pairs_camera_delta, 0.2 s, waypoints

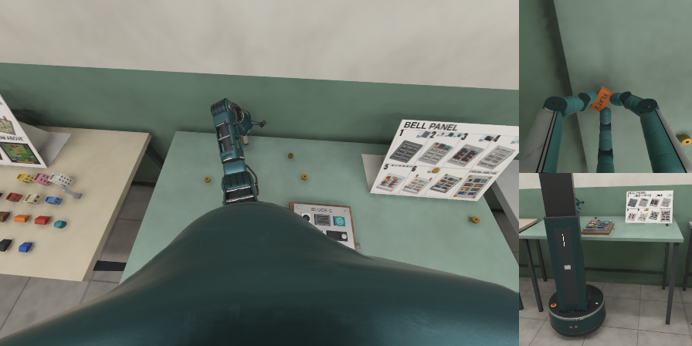R -77 -145 845, 0 46 89, -59 71 -37, 22, tips 0 -24 153, 14 8 153, -14 8 153. Base. Head -7 62. Camera 1571, 0 -47 -88

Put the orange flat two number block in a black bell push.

position x=+21 y=-11 z=-43 rotation rx=-0.6 ry=+1.6 rz=+2.5 grip=-15 thumb thumb_x=+0 thumb_y=+13 thumb_z=-5 index index_x=-4 index_y=-2 index_z=-2 middle middle_x=+4 middle_y=-2 middle_z=-2
